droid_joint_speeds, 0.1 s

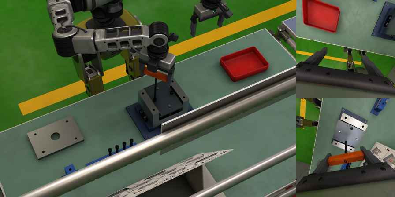R joints 109 23 -92 79 -74 99 -63, 486 -95 1161, 0 -1 -100, 87 50 0, 89. L joints 125 56 -108 117 -68 91 -128, 370 221 1133, 0 0 -100, -11 -99 0, 110. Torso joints 476. Base. Camera 1295 -699 2374, -49 35 -80, 56 83 2

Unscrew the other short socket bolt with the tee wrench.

[0.09, -0.03, -0.13, -0.03, 0.11, -0.05, 2.18, 0.28, 0.00, 0.01, 0.00, 0.00, 0.00, 0.00, 0.00, 0.00, 0.000, 0.000, 0.000, 0.00]
